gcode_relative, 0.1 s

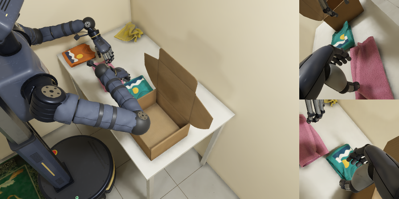R 424 -29 940, -1 3 -100, 94 34 0, 50, tips 15 14 124, 21 79 125, 4 79 125, -12 80 122, -27 82 109. L 462 216 894, 1 0 -100, -15 99 0, 60, tips 15 -9 125, 21 -84 125, 4 -84 125, -12 -85 122, -28 -87 109. Base. Camera 79 -804 1933, 34 48 -81, 81 -58 0

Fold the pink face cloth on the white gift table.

T1 G91 G1 X-0.1 Y-3.4 Z2.0 A-0.4 B-0.1 C0.6 S51.0
T2 G91 G1 X0.0 Y-1.7 Z-0.6 A-0.3 B-0.4 C-2.2 S60.2
